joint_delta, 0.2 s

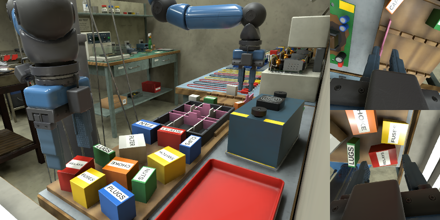R joints 26 -6 99 0 -93 -40, 366 -355 82, 0 0 -100, 24 -97 0, 64. L joints 1 14 75 0 -90 -87, 522 223 83, -1 0 -100, -100 -7 1, 22. Torso joints 845. Base. Camera 699 -567 281, -51 79 -34, 85 53 -3

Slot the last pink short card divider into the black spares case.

R501500500500500499500 L516507491493507424500 B500500500
